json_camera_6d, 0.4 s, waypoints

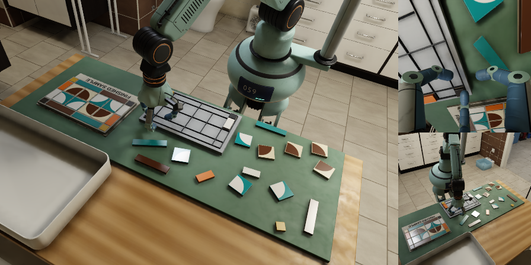R -127 -35 873, -7 68 73, -95 17 -25, 45, tips 0 -31 132, 27 15 132, -26 15 133. Base. Camera 1516, 9 -69 -72
{"arm": {"position": [-0.127, -0.035, 0.873], "rotation": [0.297, 0.714, -0.635, -0.953, 0.173, -0.250], "gripper": 0.045, "thumb": [0.000, -0.031, 0.132], "index": [0.027, 0.015, 0.132], "middle": [-0.026, 0.015, 0.133]}, "base": [0.000, 0.000, 0.000]}

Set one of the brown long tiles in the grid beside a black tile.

{"arm": {"position": [-0.130, 0.045, 0.797], "rotation": [0.788, 0.492, -0.371, -0.609, 0.536, -0.584], "gripper": 0.045, "thumb": [0.000, -0.031, 0.132], "index": [0.026, 0.016, 0.132], "middle": [-0.026, 0.016, 0.133]}, "base": [0.000, 0.000, 0.000]}
